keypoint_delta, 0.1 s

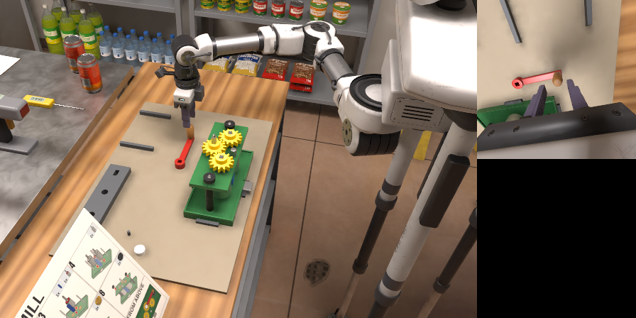R -123 839 1071, 0 100 0, 21 0 98, 41. Base. Camera 938, 2 68 73, 100 -3 0

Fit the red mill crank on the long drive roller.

R501514501500500500500500500
